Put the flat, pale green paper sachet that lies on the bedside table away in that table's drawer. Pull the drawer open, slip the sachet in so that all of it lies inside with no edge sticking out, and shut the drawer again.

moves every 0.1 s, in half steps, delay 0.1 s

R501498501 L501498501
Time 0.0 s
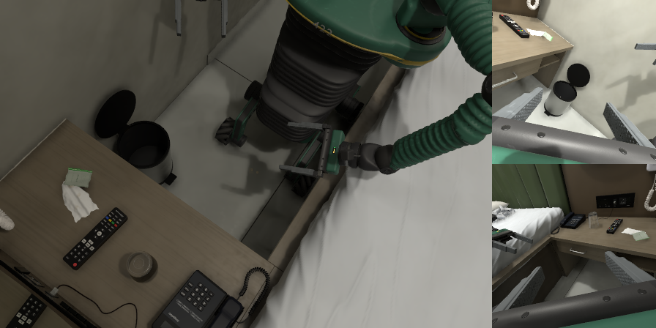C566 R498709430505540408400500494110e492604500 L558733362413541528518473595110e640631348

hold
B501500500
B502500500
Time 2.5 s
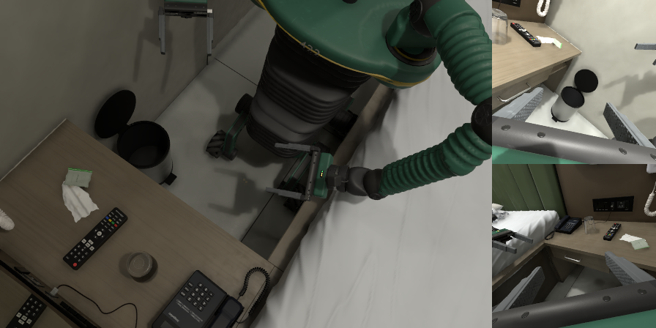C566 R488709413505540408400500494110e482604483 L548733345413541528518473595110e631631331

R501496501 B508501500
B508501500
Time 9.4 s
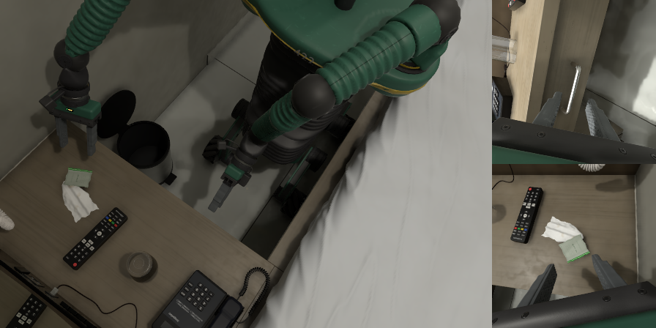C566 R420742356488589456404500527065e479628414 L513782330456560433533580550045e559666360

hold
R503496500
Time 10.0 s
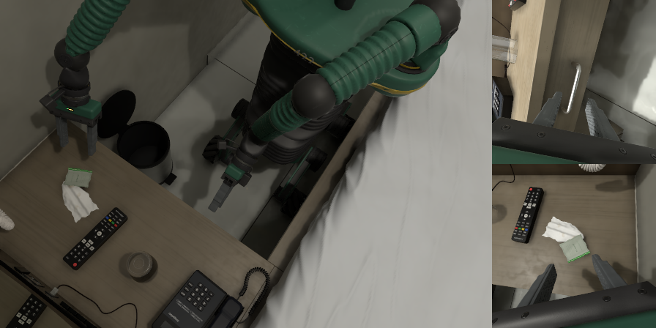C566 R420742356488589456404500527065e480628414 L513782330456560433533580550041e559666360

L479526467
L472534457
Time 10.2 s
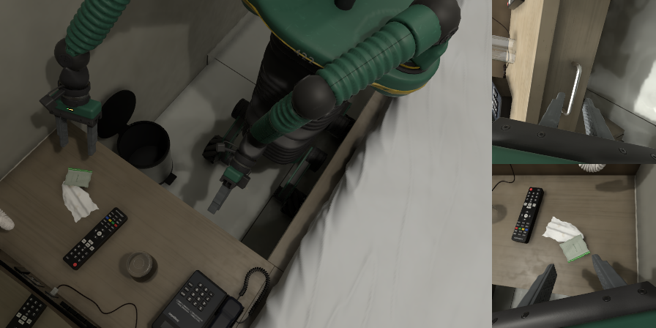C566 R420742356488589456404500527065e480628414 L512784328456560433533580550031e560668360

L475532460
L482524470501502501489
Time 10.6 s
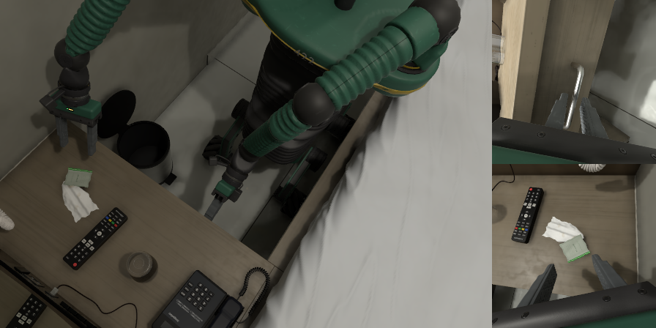C566 R420742356488589456404500527065e480628414 L506791319455560434534580550020e563677361

hold
L501498499
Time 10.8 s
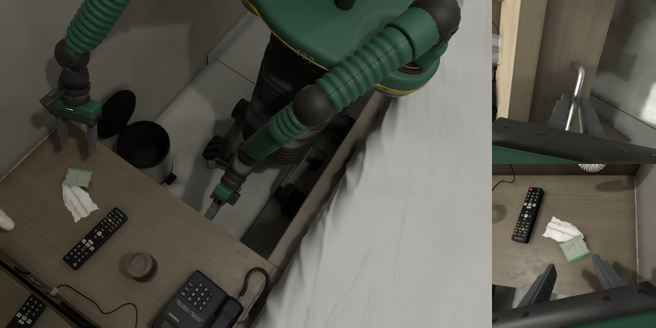C566 R420742356488589456404500527065e480628414 L505792318455560434534580550020e563678361

L503496500500500500480
hold
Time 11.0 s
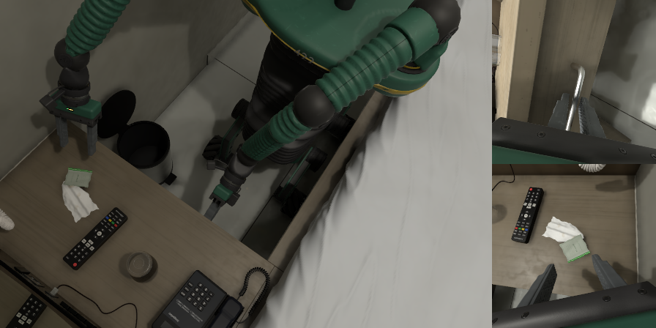C566 R420742356488589456404500527065e480628414 L505792318455560434534580550020e563677361

L500496500
hold
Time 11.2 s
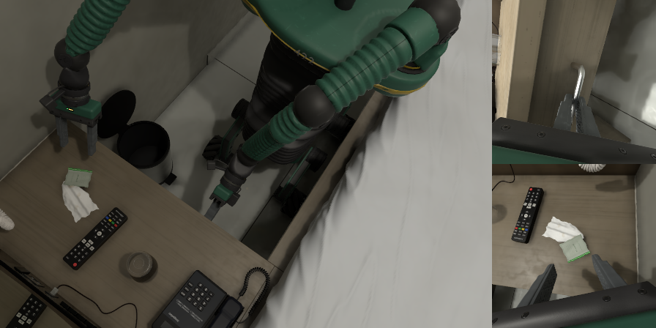C566 R420742356488589456404500527065e480628414 L505792318455560434533580550010e563677361

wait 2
R501496501500500500497 L501496501
R501498499 L511496514501500499500
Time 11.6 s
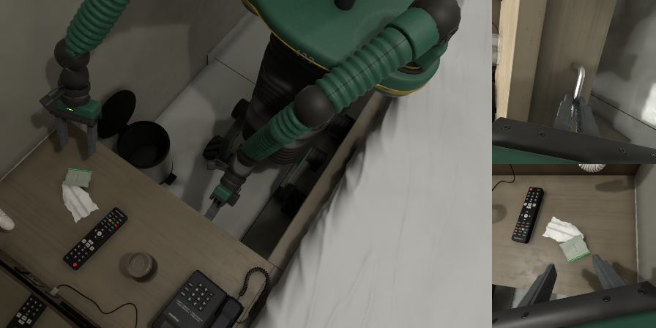C566 R420742356488589456404500527064e479628414 L505792318455560434533580550010e563677361

R501502496500498500488 L521496530
R499512487 L536498552503500497500
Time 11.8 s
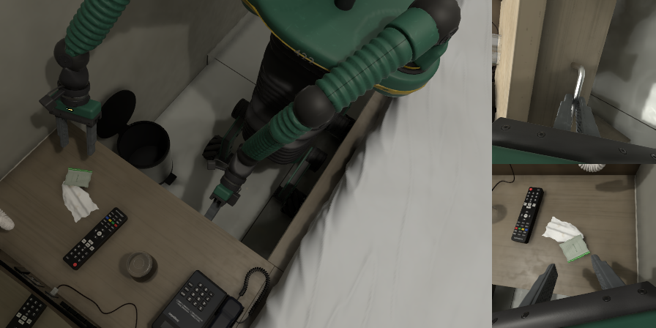C566 R420743355488589456404500527055e479629413 L506792320455561434533579551010e563676361

R493524479499498501484 L544498563504500496500
R491538470499496501500 L548498570506500494500
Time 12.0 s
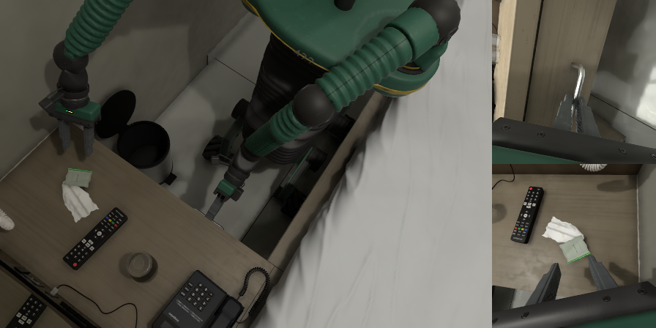C566 R419744354488589456403500526050e479631413 L509792324455561435534579551010e563676361

R489542466499496501490 L550498572506500494500e487484510
R491542470 L550498572506500494500
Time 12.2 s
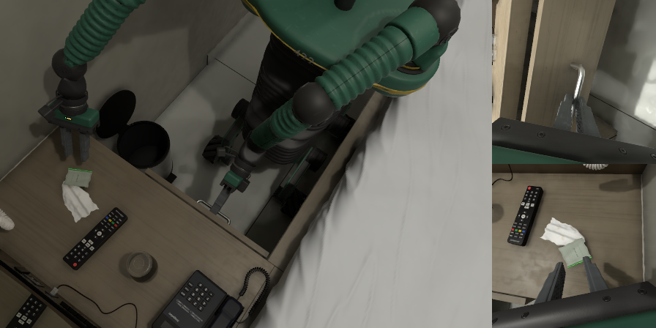C566 R418750350489589456403500524027e479642411 L515792333457564436535577553010e561673362

R493540479499498501500 L550498572506500494500
R499536487 L550498572506500494500
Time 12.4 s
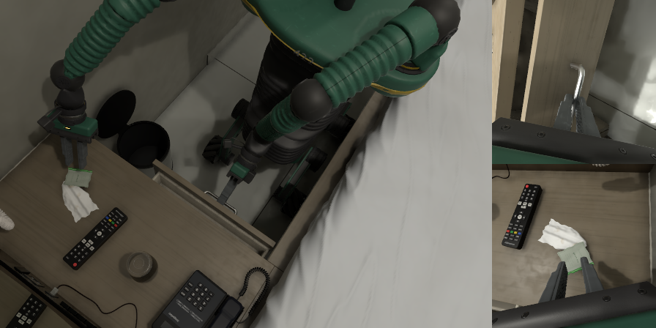C566 R417753348490589456403500523026e479646410 L519792339457565437536576554010e560673362

R502532493 L548498570506500494500
R500522497 L540498559506500494500
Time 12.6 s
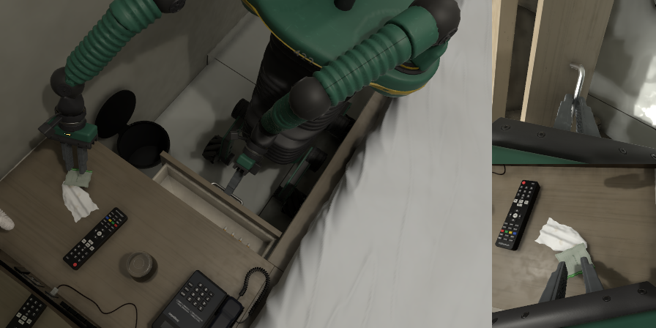C566 R417758346490589456403501523026e479653410 L524792346458567438537574556010e560673363

R500514500 L529498542
L515498521
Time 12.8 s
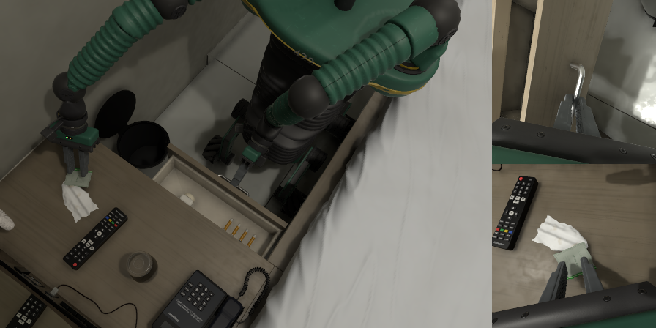C566 R416761346490589455403500523026e480658411 L529792354460569440538572558010e559673365

R503498500 L507498510501502499500
hold
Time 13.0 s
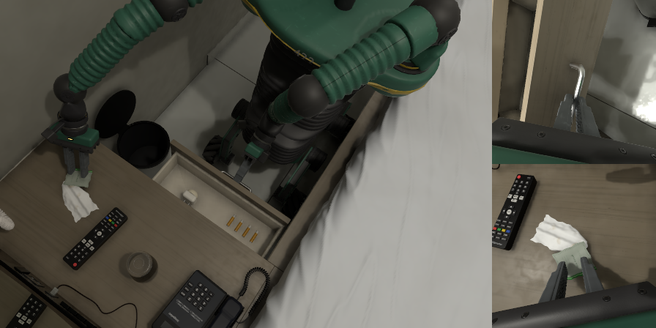C566 R416762346490589455403500523026e480659411 L530792355460569440538572558010e559673365

hold
hold
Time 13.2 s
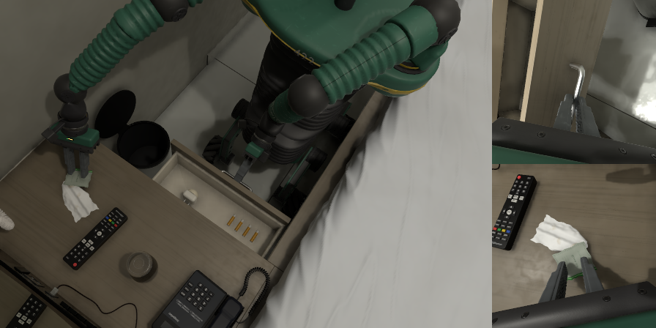C566 R416762345490589455403500523026e480659411 L530792355460569440538572558010e559673365

R501500501
R501504501
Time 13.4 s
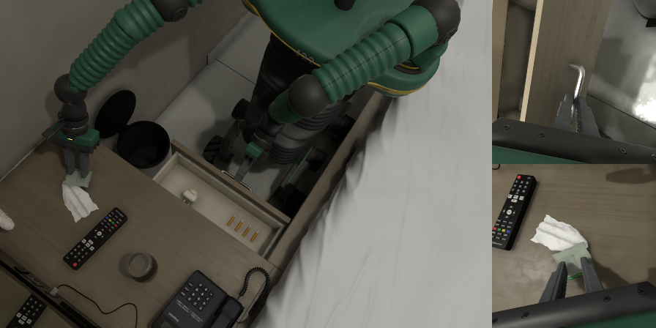C566 R416762345490589455403500523026e480659411 L530792355460569440538572558010e559673365

R503508503
R501506501
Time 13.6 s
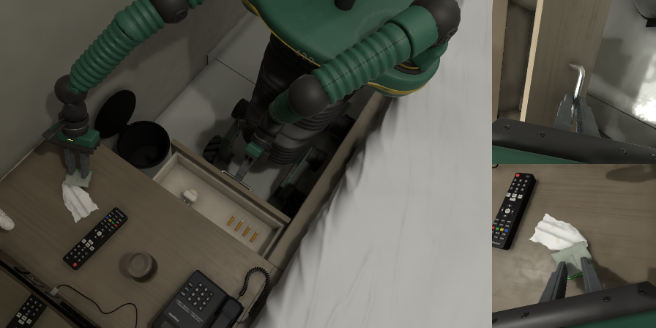C566 R416764346490589455403500523026e480661411 L530792355460569440538572558010e559673365

R504508501
R503506500
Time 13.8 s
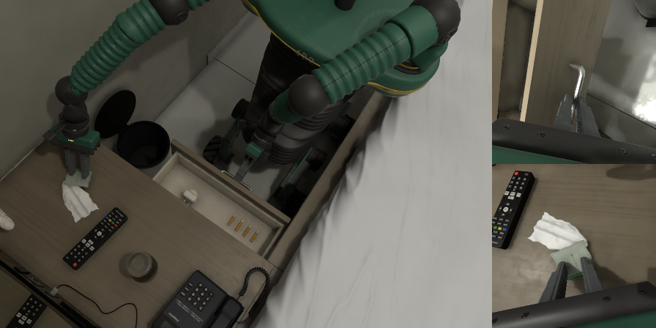C566 R416765346490589455403500523026e480663412 L530792355460569440538572558010e559673365

R503506500
R501506501
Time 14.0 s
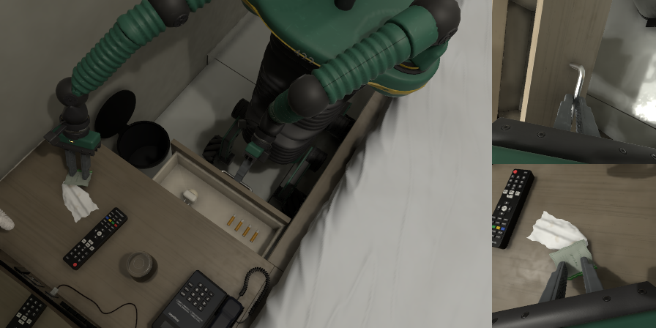C566 R416766345490589455403500523026e481665412 L530792355460569440538572558010e559673365

R504496501 L500498500500500500500
R503496503
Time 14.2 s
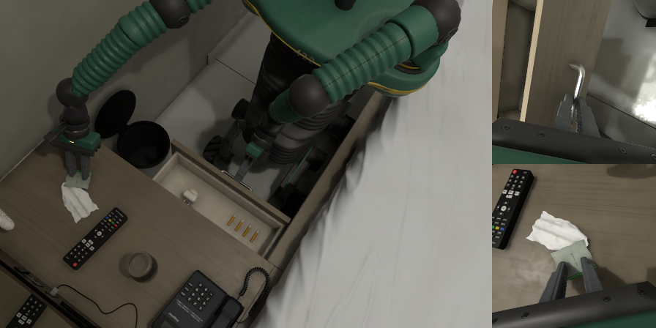C566 R416766345489589455403500523026e481666412 L530792355460569440538572558010e559673365

hold
hold
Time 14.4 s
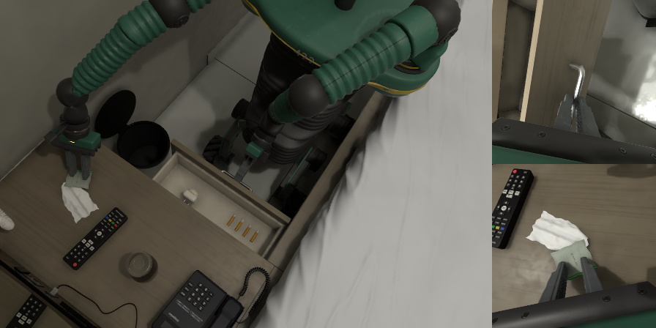C566 R416766345490589455403500523026e480665412 L530792355460569440538572558010e559673365

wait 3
R503498503500500500490
R504498501500500500490
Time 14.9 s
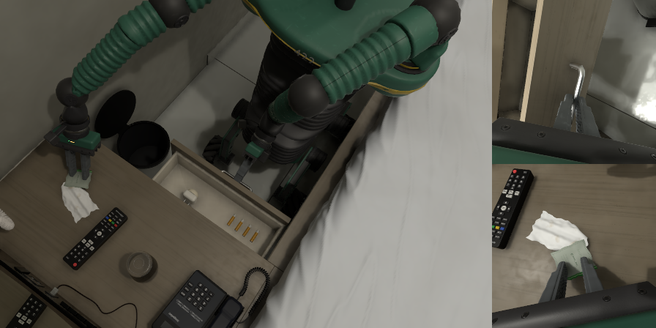C566 R416766345490589455403500523026e480665412 L530792355460569440538572558010e559673365

R504498501500500500490
R503500500500500500492
